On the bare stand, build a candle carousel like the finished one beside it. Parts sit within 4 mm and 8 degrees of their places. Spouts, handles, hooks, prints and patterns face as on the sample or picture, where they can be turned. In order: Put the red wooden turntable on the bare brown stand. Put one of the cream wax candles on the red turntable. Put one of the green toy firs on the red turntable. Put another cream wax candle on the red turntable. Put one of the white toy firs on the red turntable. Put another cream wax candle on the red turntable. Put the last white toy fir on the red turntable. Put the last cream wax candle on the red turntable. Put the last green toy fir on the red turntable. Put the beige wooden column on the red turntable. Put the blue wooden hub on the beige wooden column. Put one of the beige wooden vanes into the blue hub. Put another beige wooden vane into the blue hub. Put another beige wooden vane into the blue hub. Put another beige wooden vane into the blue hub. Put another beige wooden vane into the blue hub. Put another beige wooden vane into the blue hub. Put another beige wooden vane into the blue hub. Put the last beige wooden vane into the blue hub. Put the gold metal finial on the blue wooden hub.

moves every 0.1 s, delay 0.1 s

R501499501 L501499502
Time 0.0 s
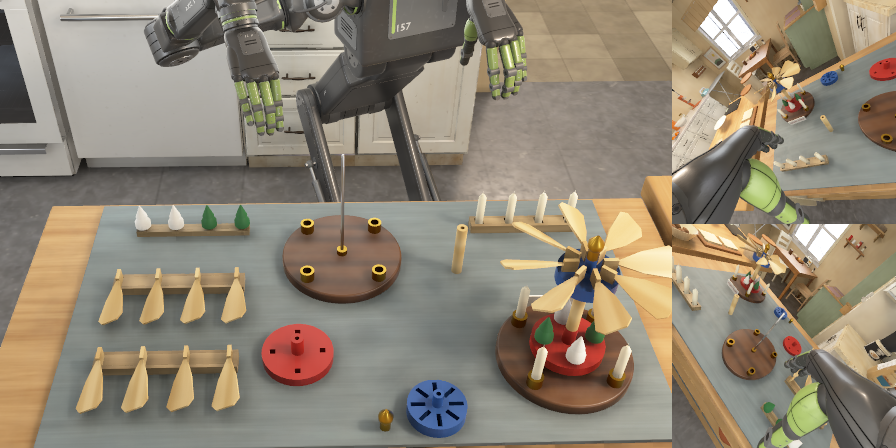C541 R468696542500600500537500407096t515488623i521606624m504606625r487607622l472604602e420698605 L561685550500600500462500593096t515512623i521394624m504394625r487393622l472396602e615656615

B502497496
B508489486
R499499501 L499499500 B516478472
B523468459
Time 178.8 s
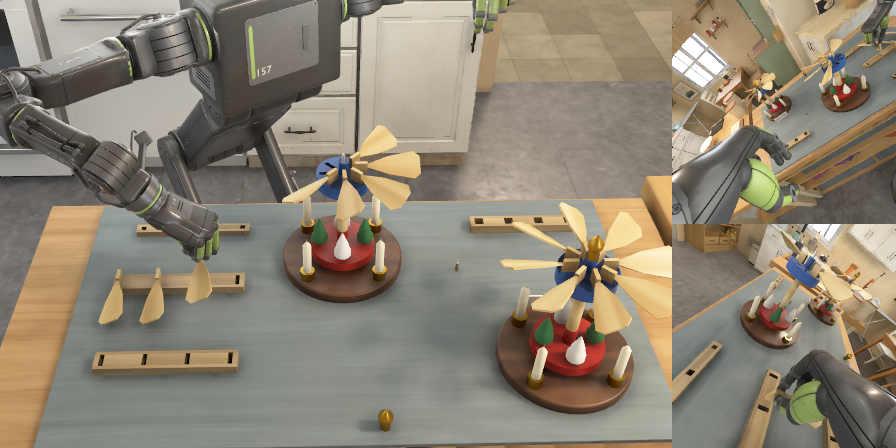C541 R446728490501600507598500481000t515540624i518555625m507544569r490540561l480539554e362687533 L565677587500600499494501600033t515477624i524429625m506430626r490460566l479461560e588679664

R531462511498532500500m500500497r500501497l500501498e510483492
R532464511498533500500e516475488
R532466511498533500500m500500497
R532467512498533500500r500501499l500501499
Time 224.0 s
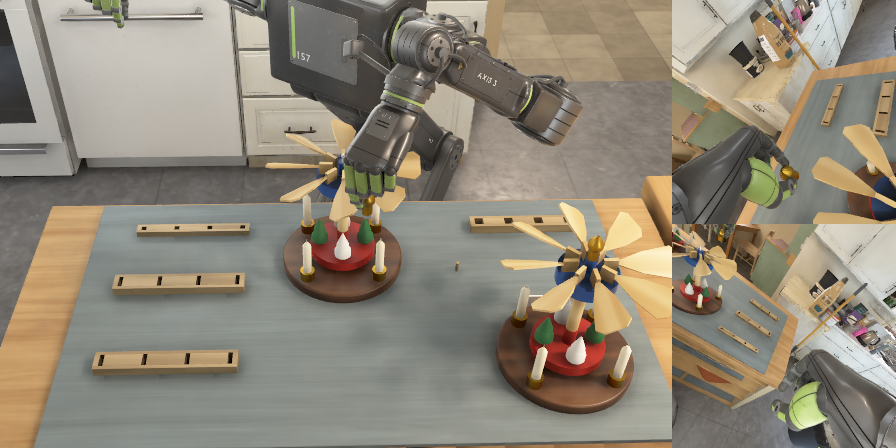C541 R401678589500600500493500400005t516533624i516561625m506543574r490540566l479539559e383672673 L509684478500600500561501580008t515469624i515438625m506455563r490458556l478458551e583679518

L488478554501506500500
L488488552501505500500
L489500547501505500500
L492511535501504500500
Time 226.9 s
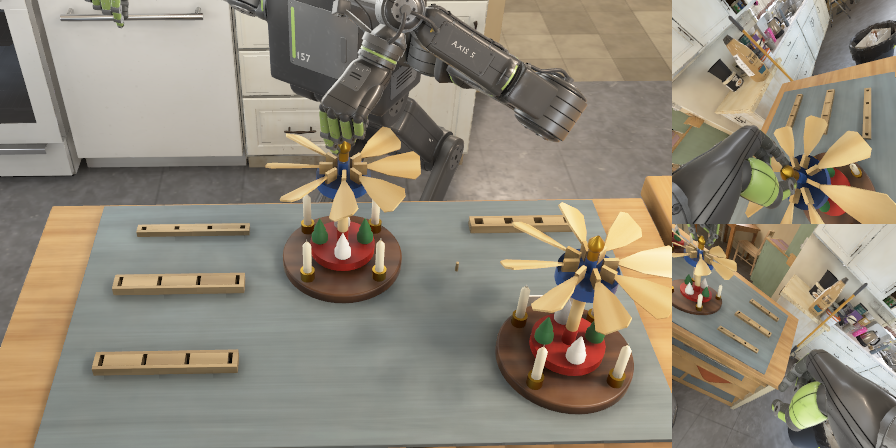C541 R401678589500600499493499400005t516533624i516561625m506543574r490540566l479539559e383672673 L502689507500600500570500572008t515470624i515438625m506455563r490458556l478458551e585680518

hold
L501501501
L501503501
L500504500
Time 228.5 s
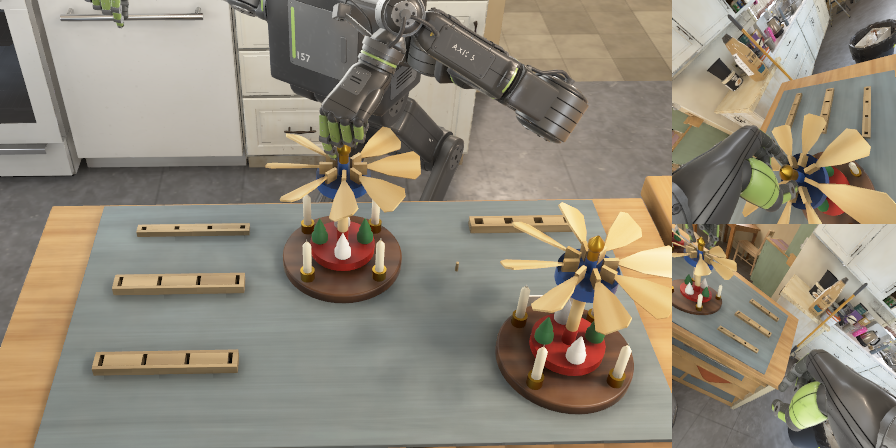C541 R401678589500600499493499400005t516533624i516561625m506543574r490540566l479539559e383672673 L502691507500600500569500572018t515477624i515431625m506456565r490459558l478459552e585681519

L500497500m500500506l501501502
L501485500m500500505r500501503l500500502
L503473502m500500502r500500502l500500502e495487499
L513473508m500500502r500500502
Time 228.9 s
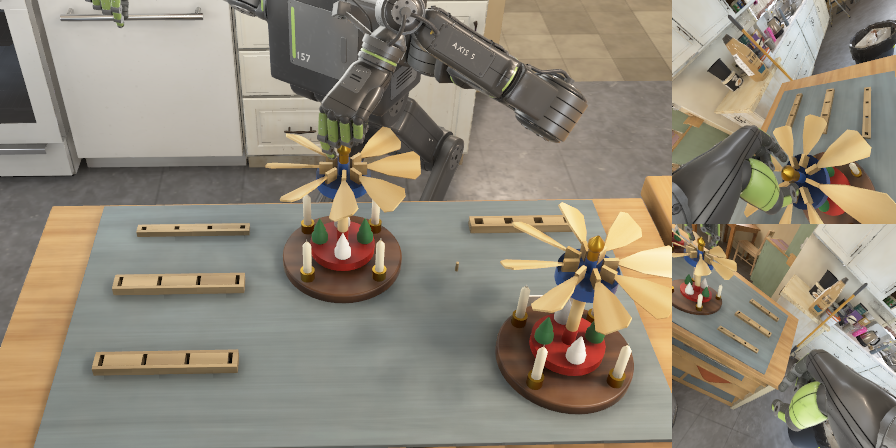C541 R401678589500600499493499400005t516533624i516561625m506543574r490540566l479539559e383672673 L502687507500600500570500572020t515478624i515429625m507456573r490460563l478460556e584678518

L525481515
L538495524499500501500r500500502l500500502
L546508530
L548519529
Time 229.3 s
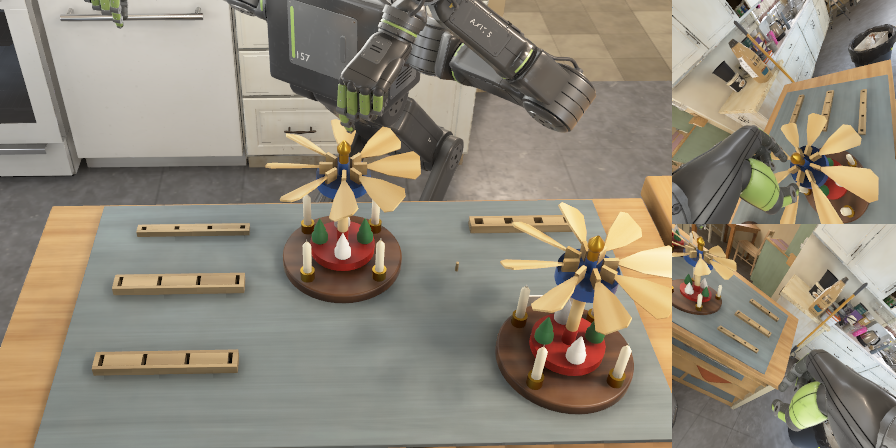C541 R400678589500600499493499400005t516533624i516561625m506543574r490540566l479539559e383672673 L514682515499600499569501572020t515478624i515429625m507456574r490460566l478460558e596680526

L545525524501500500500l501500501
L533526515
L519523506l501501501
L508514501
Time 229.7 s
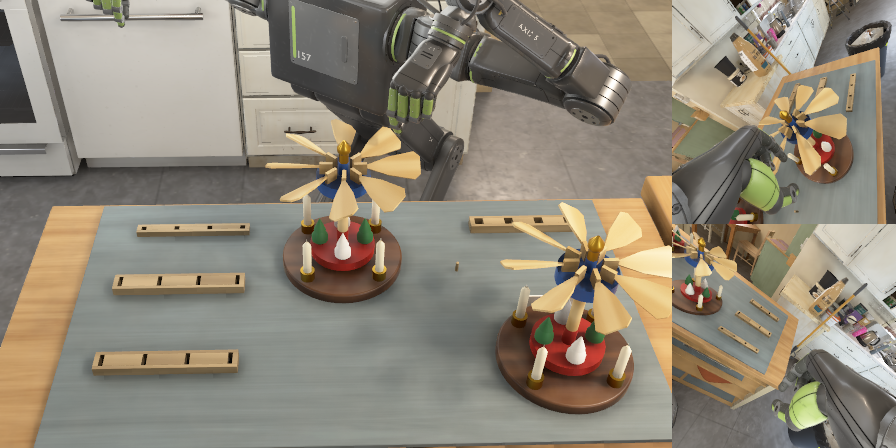C541 R401678589500600499493499400005t516533624i516561625m506543574r490540566l479539559e383672673 L531692523499600499569501572020t515478624i515429625m507456574r490460566l479460559e613688543

hold
hold
L499499500
L499501500
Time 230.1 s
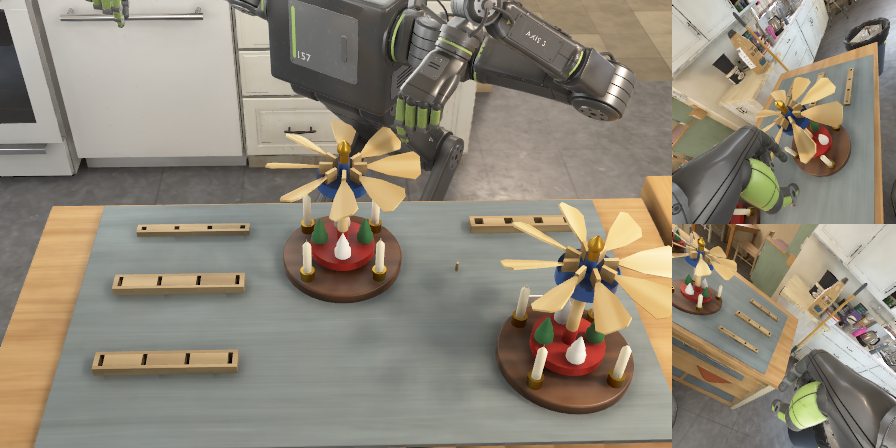C541 R401678589500600499493499400005t516533624i516561625m506543574r490540566l479539559e383672673 L532695523499600500569501572020t515478624i515429625m507456574r490460567l479461560e614689544

L498510501
L497520501
L496518503500500499500
L495512505
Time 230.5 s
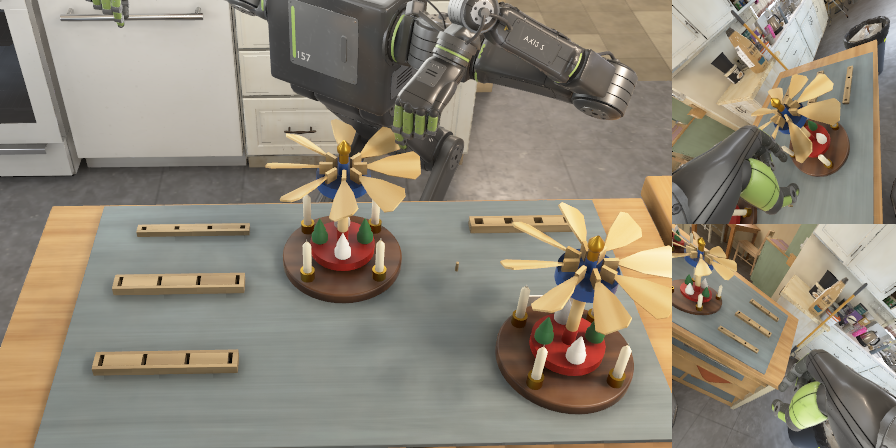C541 R401678589500600499493499400005t516533624i516561625m506543574r490540566l479539559e383672673 L531700524500600500569500572020t515478624i515429625m507456574r490460567l479461560e615689547

L495505505500499500500
L496501503500498500500
L498499502
hold
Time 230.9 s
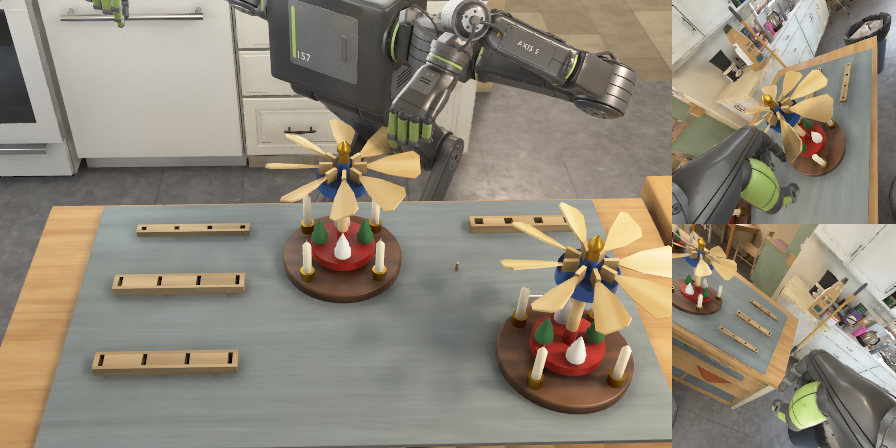C541 R401678589500600499493499400005t516533624i516561625m506543574r490540566l479539559e383672673 L530702525500600500568500573020t515478624i515429625m507456574r490460567l479461560e615689546

hold
hold
L500500501
hold
hold
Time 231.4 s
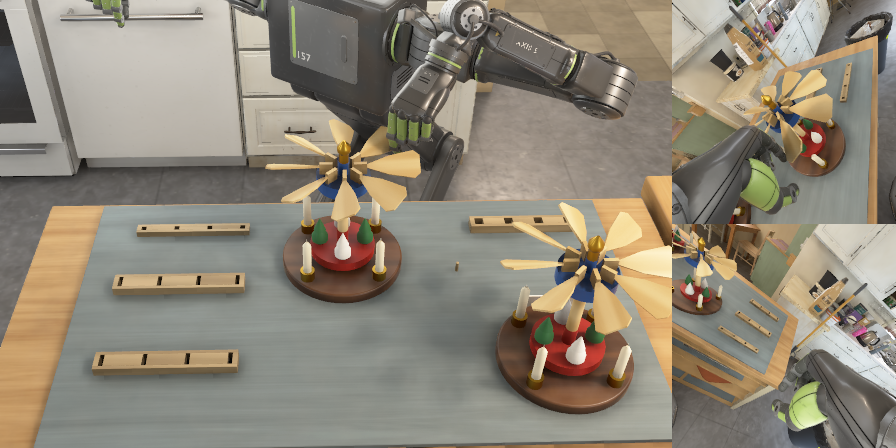C541 R401678589500600499493499400005t516533624i516561625m506543574r490540566l479539559e383672673 L530703526500600500568500573020t515478624i515429625m507456574r490460567l479461560e615689546

hold
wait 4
L503489496
L506478493
L502473494501502500500
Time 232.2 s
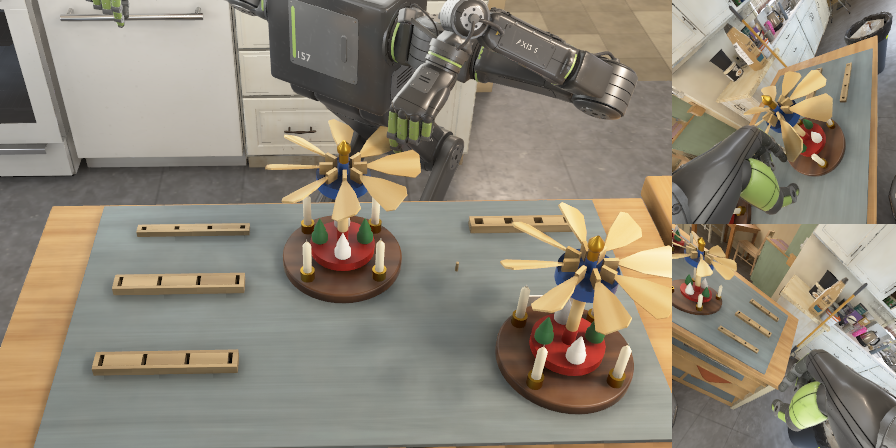C541 R401678589500600499493499400005t516533624i516561625m506543574r490540566l479539559e383672673 L531699525500600500568500573020t515478624i515429625m507456574r490460567l479461560e614689544

L494472496500504500500
L481467496500507500500
L470463493500509500500e462479461
L466462485500508500500
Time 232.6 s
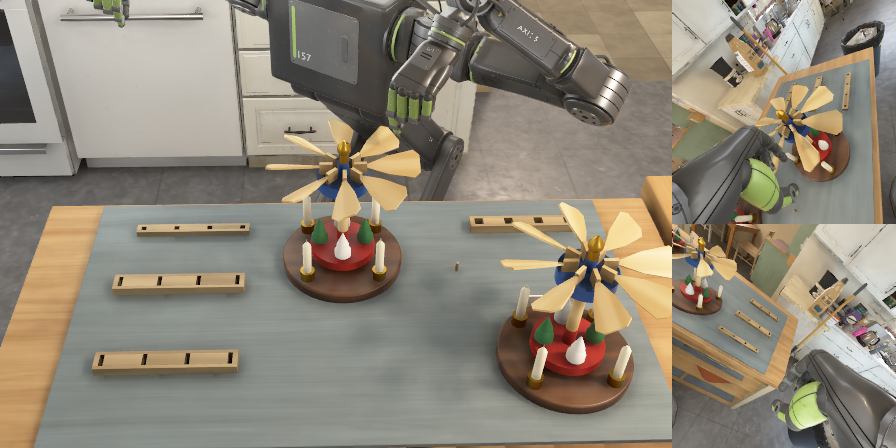C541 R401678589500600499493499400005t516533624i516561625m506543574r490540566l479539559e383672673 L526686523499600500574500567020t515478624i515429625m507456574r490460567l479461560e602683531

L469464480500507500500
L477471481500505500500
L486478486
L494487493499501500500
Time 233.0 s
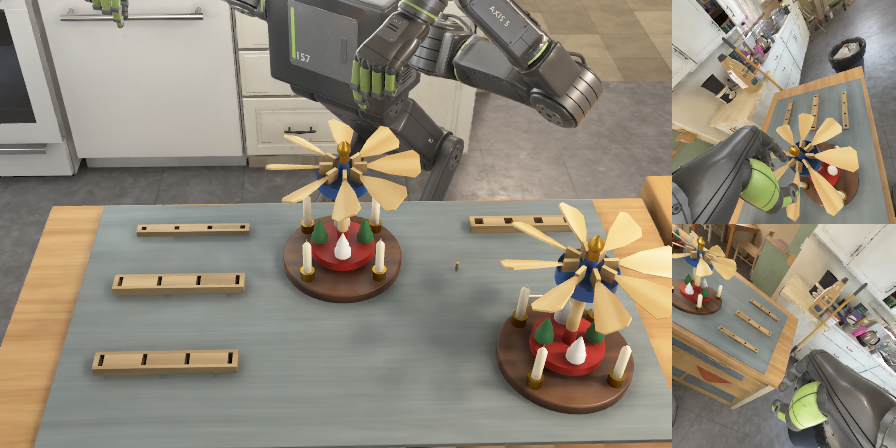C541 R401678589500600499493499400005t516533624i516561625m506543574r490540566l479539559e383672673 L514672515500600501580499561020t515478624i515429625m507456574r490460567l479461560e588675521

hold
hold
hold
hold
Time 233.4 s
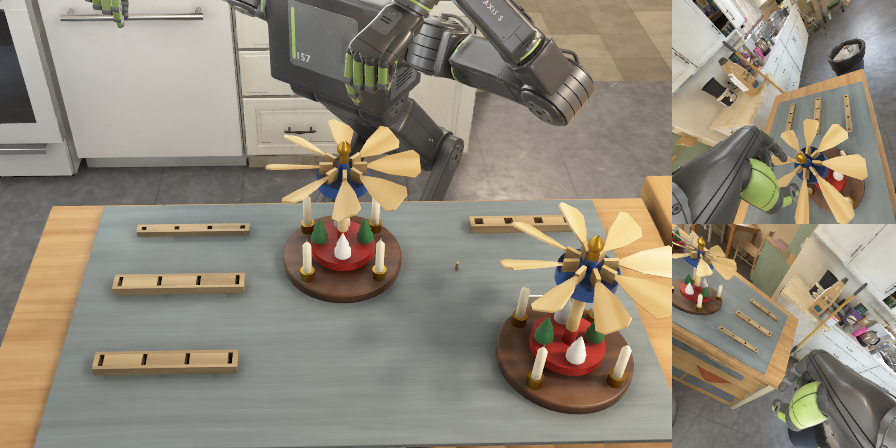C541 R401678589500600499493499400005t516533624i516561625m506543574r490540566l479539559e383672673 L513670514500600500580500560020t515478624i515429625m507456574r490460567l479461560e587674521

hold
hold
hold
hold
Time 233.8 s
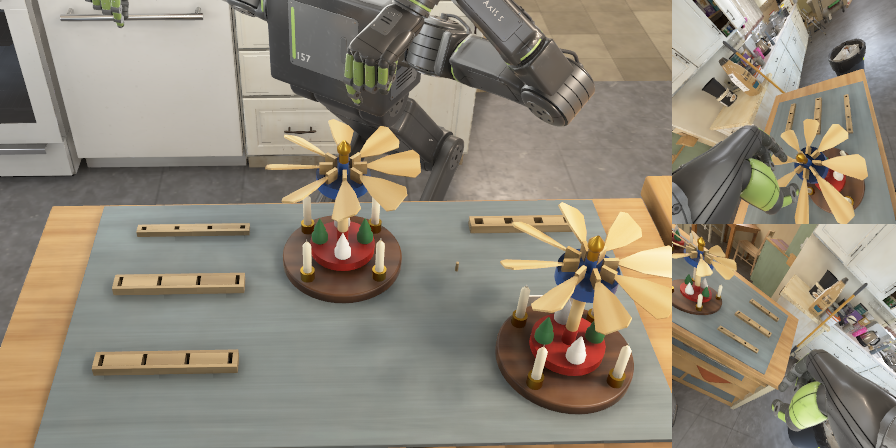C541 R401678589500600499493499400005t516533624i516561625m506543574r490540566l479539559e383672673 L513670514500600500580500560020t515478624i515429625m507456574r490460567l479461560e587674521

hold
hold
hold
hold
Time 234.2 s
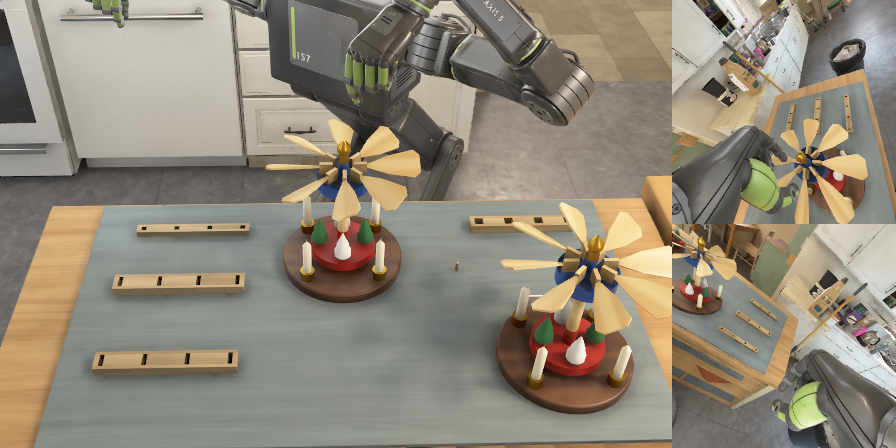C541 R401678589500600499493499400005t516533624i516561625m506543574r490540566l479539559e383672673 L513670514500600500580500560020t515478624i515429625m507456574r490460567l479461560e587674521

done
